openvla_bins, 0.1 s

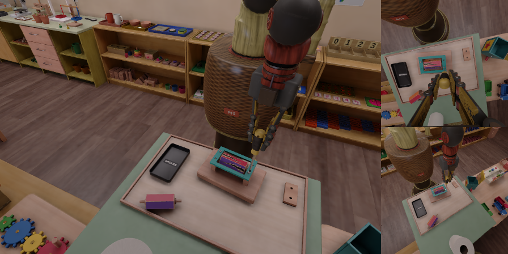R 176 27 542, 0 75 66, 83 36 -42, 24. Camera 1312, 0 -76 -65

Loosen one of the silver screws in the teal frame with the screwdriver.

128 128 127 129 162 159 29
